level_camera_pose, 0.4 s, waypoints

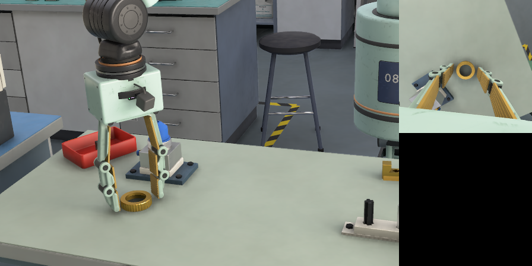R -161 578 1137, 0 100 0, -87 0 -49, 78. Camera 608, -2 38 92, 100 6 0
R460645534500600500413500451078

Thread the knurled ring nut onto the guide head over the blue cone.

R460645534500600500413500451047
